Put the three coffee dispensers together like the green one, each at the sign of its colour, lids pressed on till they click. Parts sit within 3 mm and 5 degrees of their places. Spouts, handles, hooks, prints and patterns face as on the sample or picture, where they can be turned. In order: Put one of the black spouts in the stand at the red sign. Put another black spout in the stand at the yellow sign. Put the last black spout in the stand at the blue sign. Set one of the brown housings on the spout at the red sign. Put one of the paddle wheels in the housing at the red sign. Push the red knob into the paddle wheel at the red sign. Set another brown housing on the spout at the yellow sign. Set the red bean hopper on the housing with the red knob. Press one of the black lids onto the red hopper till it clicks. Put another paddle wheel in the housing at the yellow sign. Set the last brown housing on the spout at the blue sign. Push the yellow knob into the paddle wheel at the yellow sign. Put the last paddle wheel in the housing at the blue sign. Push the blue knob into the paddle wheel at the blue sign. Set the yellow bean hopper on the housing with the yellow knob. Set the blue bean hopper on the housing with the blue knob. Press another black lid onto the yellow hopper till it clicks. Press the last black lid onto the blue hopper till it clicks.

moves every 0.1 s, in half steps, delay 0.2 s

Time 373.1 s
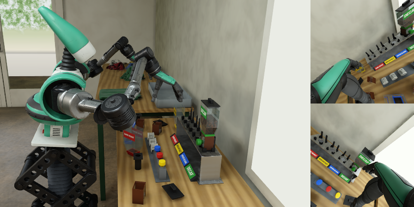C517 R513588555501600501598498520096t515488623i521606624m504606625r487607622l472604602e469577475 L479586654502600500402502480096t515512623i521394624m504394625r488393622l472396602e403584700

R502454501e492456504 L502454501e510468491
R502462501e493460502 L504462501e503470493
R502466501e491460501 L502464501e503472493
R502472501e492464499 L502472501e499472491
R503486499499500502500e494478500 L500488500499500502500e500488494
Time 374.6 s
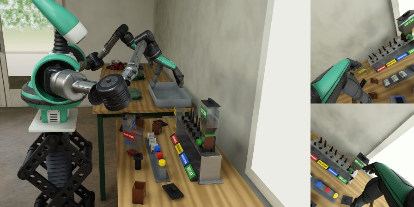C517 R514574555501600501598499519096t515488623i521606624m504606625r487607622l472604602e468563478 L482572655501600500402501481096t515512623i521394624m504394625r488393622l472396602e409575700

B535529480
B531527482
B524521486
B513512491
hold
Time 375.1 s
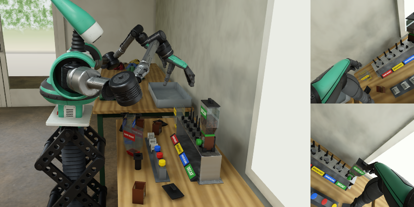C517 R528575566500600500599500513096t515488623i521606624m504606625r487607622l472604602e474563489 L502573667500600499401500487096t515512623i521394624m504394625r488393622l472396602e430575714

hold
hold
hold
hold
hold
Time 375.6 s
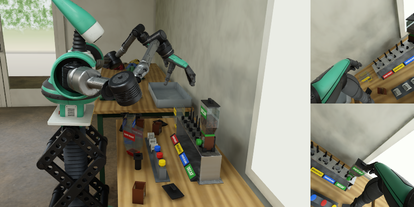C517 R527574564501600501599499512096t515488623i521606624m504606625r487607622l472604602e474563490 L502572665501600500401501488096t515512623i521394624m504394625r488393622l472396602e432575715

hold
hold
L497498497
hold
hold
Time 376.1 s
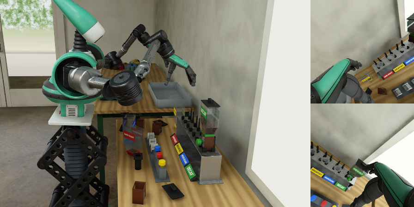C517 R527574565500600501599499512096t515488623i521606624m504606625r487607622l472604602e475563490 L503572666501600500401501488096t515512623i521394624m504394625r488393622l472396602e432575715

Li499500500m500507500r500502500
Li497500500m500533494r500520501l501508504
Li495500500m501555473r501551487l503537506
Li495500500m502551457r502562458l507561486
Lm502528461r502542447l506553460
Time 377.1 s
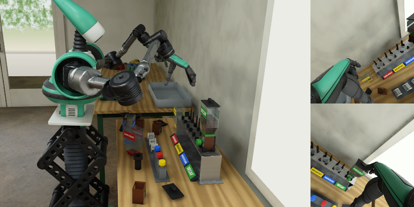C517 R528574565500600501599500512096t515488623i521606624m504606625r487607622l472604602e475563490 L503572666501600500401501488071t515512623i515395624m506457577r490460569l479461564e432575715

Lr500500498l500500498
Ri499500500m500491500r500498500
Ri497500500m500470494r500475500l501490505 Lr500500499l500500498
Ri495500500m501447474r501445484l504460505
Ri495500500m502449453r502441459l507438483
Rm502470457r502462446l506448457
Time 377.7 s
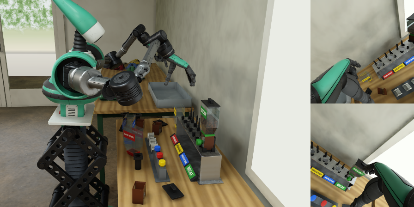C517 R528574565500600501599500512092t515488623i519606624m504585622r487591622l472598605e475563490 L503572666501600500401501488072t515512623i515395624m506456574r490460567l479461561e432575715

Rr501487462l503476456
Rr501499484l500498473
Rm500500498l500500493
Rr500500499l501500498
Rr500500499l501500498
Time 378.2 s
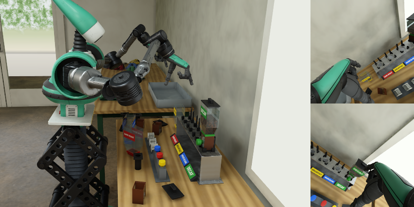C517 R528574565500600501599499512072t515488623i515605624m506543575r490540567l478539562e475563490 L503572666501600500401501488072t515512623i515395624m506456574r490460566l479461560e432575715

Rl501500498
R497502501502500501500l500500499
R495506507507502505500
R489510511514504509500
R485514518522506515500e490502488
R478518524532508518500l500501499e482498480
R471522532540512525500e482506480
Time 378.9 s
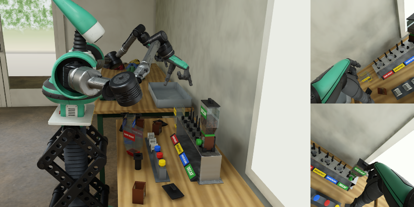C517 R526576567496600507599503511072t515488623i515605624m506544574r490540566l479538560e474564489 L503572666501600500401501488072t515512623i515395624m506456574r490460566l479461560e432575715

R461522537546516532500e480512480
R457518541553520541500e474510473
R453506544560526550500e470506472
R452496544565534561500e466506470
R450486541568542570500e463508469
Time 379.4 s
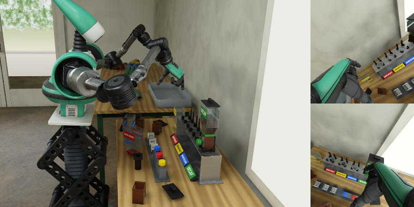C517 R517580577475586545596527503072t515488623i515605624m506544574r490540566l479539559e468565483 L503572666501600500401501488072t515512623i515395624m506456574r490460566l479461560e432575715

R456472537572548580500e457510467
R467460530574554592500e454508468
R487446518575558603500e454502470 L500498500
R506440502576564612500e446498467
R529442485575568620500e444500468
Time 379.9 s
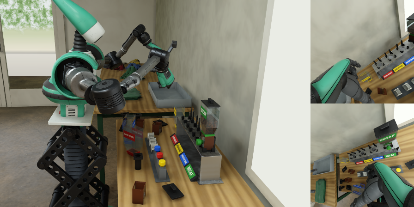C517 R506572588467519592560580504072t515488623i515605624m506544574r490540566l479539559e458567476 L503572666501600499401501488072t515512623i515395624m506456574r490460566l479461560e432575715

R549450465576568629500e441498469
R565464445578568634500
R577486424578570638500
R584510407580570641500
R580536393582572640500
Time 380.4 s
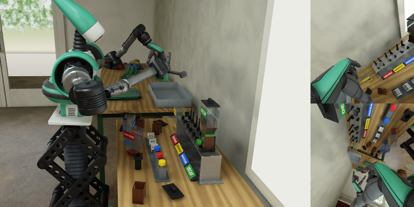C517 R519557580542458580478581554072t515488623i515605624m506544574r490540566l479539559e444566469 L503572666501600499401501488072t515512623i515395624m506456574r490460566l479461560e432575715

R569560383582572635500
R553582377584574630500
R534596376582576623500
R510608382581576616500
R488612389578576606500
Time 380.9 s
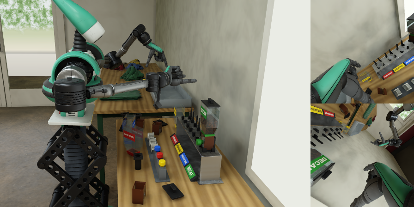C517 R539573550598515516486486598072t515488623i515605624m506544574r490540566l479539559e430562465 L503572666501600499401501488072t515512623i515395624m506456574r490460566l479461560e432575715

R470610397573578596500
R453604410567578589500
R441594423560574580500e464474504
R435584435551570570500
R434574448543564561500
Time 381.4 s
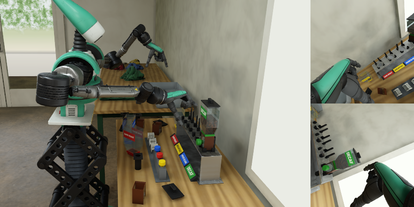C517 R531603523554584497572456554072t515488623i515605624m506544574r490540566l479539559e418557465 L503572666501600500401501488072t515512623i515395624m506456574r490460566l479461560e432575715

R437558457536558552500
R442548467530550545500
R450536475523540536500
R461526483515530527500
R474516490510520519500
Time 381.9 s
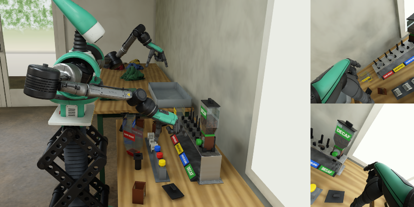C517 R514619512512598513599488498072t515488623i515605624m506544574r490540566l479539559e412552466 L503572666501600500401501488072t515512623i515395624m506456574r490460566l479461560e432575715

R487508495505510510500
hold
hold
R500500500
hold
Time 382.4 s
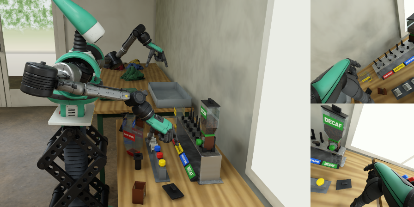C517 R509623510503598518599500485072t515488623i515605624m506544574r490540566l479539559e411551466 L503572666501600500401501488072t515512623i515395624m506456574r490460566l479461560e432575715

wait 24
R500486500499496497500t500502501i500494502 L495512507t500498501i500506502
R499472502497490497500t500507502i500490502 L490526515t500493502i500510502
R500452504494480493500t500512501 L483546528502500501500t500488501
R501440509491474490500t500512501i500495500 L480562537504500500500t500488501i500505500
R504430517489468489500i500497500 L474580548510502502500i500503500
R507430526489466489500t500499500i499500500 L467592554516502502500t500500501i499500500
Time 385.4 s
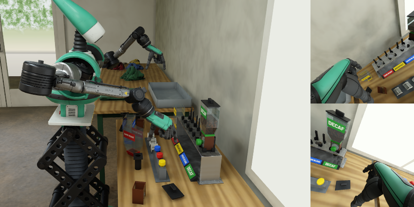C517 R509616510504599515600496495059t515496625i515596626m506544574r490540566l479539559e408550467 L501579670500600500401500488059t515504624i515404626m506456574r490460566l479461560e421574718

R512444541491466490500t500498500i500494501m500500499r500500499 L465596559518502503500t500503500i500504501m500500499r500499498l500499499
R516468553491466490500t500498499i500499500m501500500r500501500 L465596559518502503500t500508498i500501500m500501500r500499500
R517498564491466490500i500498500m500500501r500501500 L466594562518502503500t500501499i500502500m500500501e430408480
R515522570489464489500i500501499m500500501r500500501 L465594564519502501500t500500499m500500501
R508540571490464488500i500502500 L465594566519502501500t500497499l500500501
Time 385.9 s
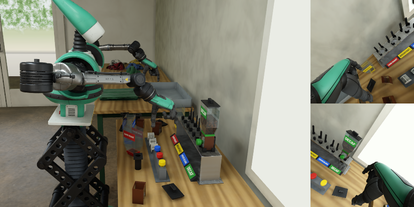C517 R512603520510599508596488524053t515500625i515592626m507544574r490540566l479539559e413552466 L493602684499599514401500489056t515503625i515408626m506457574r490460566l478461559e395551719

R503550567490464488500t500504500i500497500m500500499r500500499 L463594565519502501500t500497500
R498554563490464488500t500502500i500499500r500500499 L465592564519500501500t500498500i500498500
R495556560490464488500t500503500i500498500 L465592566521500501500t500496501i501504500m500500499r500500499l501500499
R491560559490464488500t499500500i500501500 L465594566520502503500t500499500i500500499r500501500l501500500
R488562555488462487500t500499500r500500501 L465594564520502503500t500498500i500501500
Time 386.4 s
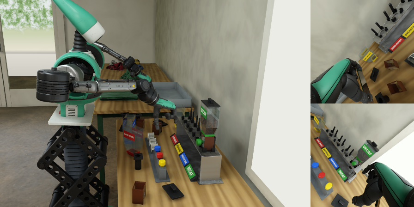C517 R514614536518598503583483554050t515502624i515590626m506544574r490540566l479539559e425558465 L484625701498595530400501490053t515500625i515407626m506456575r490459566l478461560e390544716

R482562553488462487500t500499500 L466596562519502501500t500493500i500504501m500500498r500500498l500500499
R478560552490464488500 L467596560519502501500t500502500i500501500m500500501r499500500l500501500
R475560550489464489500 L471588553515502501500t500498500i500504500m500501500r500500499l500500499
R471560549489464489500 L478578543511500500500t500503499i500497499m500500501r500500501l500500501
R467560548490464488500 L486562527
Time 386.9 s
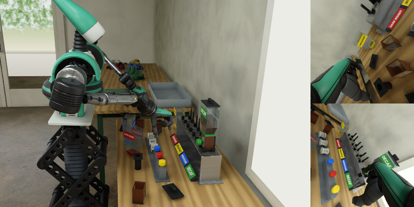C517 R510630550528596500560483578051t515501624i515591626m506544574r490540566l479539559e434566466 L476649718496589545400500492047t515496625i515411626m506456574r490460565l479461559e393551719

R462560545490464488500 L493544514
R459556542490462488500 L498522506
R453554540489462489500 Li500499500
R447552538489464489500
R444550537487464489500
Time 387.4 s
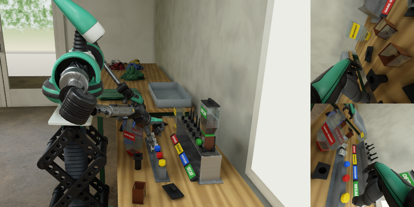C517 R502645561537593501530487594051t515501624i515591626m506544574r490540566l479539559e440575468 L473661723497588548400501492050t515498624i515409625m506456574r490460566l479461560e396557720

R439546533488464487500
R436542529490464488500
R438536522491468490500
R448532515492472493500
R462526509493478495500
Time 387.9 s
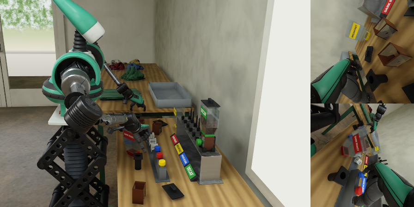C517 R487657570546589504499496600051t515501624i515591626m506544574r490540566l479539559e442582470 L473661723497588548400501492050t515498624i515408625m506456574r490460566l479461560e396557720

R477520504495486496500
R489512502
R497504501500498500500
R500500500
hold
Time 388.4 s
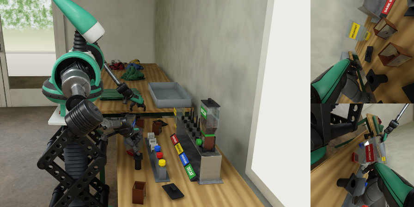C517 R480662571549587506485501599051t515501624i515591626m506544574r490540566l479539559e442584471 L473661723497588548400501492050t515498624i515408625m506456574r490460566l479461560e396557720

R500500500500500500500
L499506502
L497516501501502503500
L496526500t500494500i500505500
L496530500
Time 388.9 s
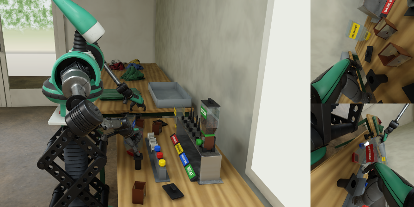C517 R481662571549587507485501599051t515501624i515591626m506544574r490540566l479539559e442584471 L473662723497588548400501492050t515498624i515408625m506456574r490460566l479461560e396558720

L497530501t500494500i500505500
L500526500t500494500i500505500
L500516500t500495500i500505500
L500508500t500495500i500505500
Lt500496500i500505500
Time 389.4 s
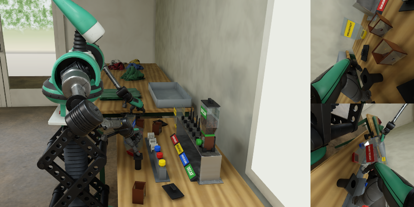C517 R481662572549587507485501599051t515501624i515591626m506544574r490540566l479539559e442584471 L473669723496587549400500492039t515490624i515415625m506456574r490460566l479461560e398562720

Lt500499500i500502500
Lt501495500i501506500m500500499r500500499l500500499
Lt501490499i501510499m500500497r500500497l500500497
L501490498500502500500i501511499l501500497
L501474496500504500500t501488499i501511499m500500497r500500497
L508454490500510500500i501511499m500500497r500500497l501499498
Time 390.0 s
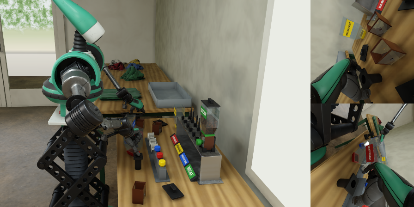C517 R481662572549587507485501599051t515501624i515591626m506544574r490540566l479539559e442584471 L472669723496587549400500493035t515488624i515419625m506456572r490460564l479461558e398562720

L519440477500520500500m500500497r500500497l500500498
L532432461498532499500m500500497r500500497l500500498
L542430450498538499500m500500497r500500497l500500498
L551432444500540500500
L558436441500542500500m500500497r500499498l500499498
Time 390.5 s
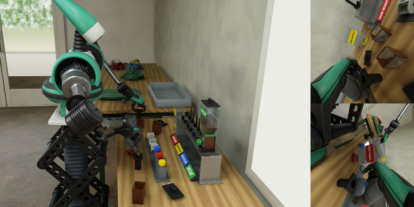C517 R481662572549587507485501599051t515501624i515591626m506544574r490540566l479539559e442584471 L477656717504587548400500509034t515487624i515419625m506456567r490460560l479460555e394553719

L564440438500542500500
L567444440498542499500
L568450438498542499500m500499498r499499499l500499498
L570454439500542500500
L573458437500542500500
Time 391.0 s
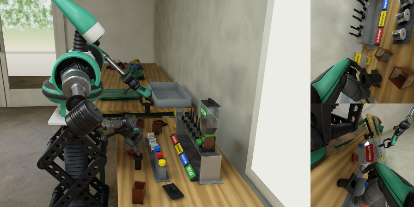C517 R481662572549587507485501599051t515501624i515591626m506544574r490540566l479539559e442584471 L493641702521587544410500544034t515487624i515419625m506456564r491459558l479459552e397551719

L577460437500542500500r500499499
L578464440498542499500
L577466441498542499500e538656491
Re506494500 L580468440498544499500e561648474
L582472435501544498500
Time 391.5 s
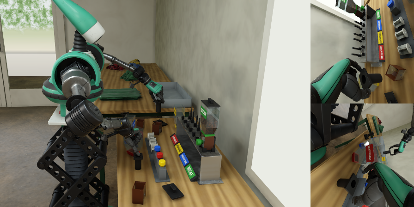C517 R481662571549587507485501599051t515501624i515591626m506544574r490540566l479539559e442584471 L512631687534588534431500572035t515487624i515419625m506455563r490458556l478458551e405575720

L582478435501544498500
L582484435501544498500
L583486437501542498500
L585492438500542500500
L581500443500540500500
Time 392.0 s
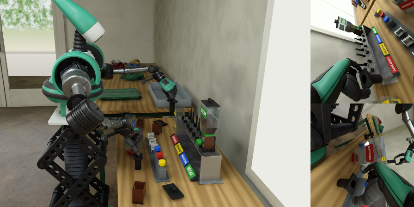C517 R481662572549587507485501599051t515501624i515591626m506544574r490540566l479539559e443583471 L532626670545588518462500592035t515487624i515419625m506455563r490458556l478458551e429597709

L573510448499536497500
L553520462499528497500
L532524478501520498500
L514520490501512498500
hold
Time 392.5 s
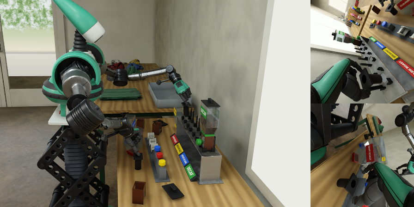C517 R481662571548587507485501599051t515501624i515591626m506544574r490540566l479539559e443583471 L550628657548587504491500600035t515487624i515419625m506455563r490458556l478458551e448599695

hold
hold
hold
R503510499 L499508504499496502500
R505522498t500502500i500499500 L500516506499494504500
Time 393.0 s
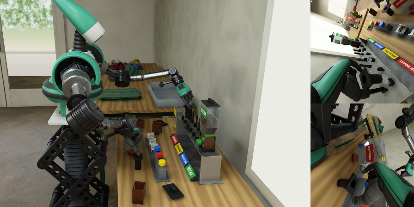C517 R481662572549587507485501599051t515501624i515591626m506544574r490540566l479539559e443583471 L551630656549587502495500600035t515487624i515419625m506455563r490458556l478458551e449600694

R505530498t500505500i500497500 L499526508
R503530499 L499530504497496501500
R501526498t500504500i500497500 L499534502
R500522500t500504500i500497500 L500536500
R500512500t500504500 L502542501501500503500
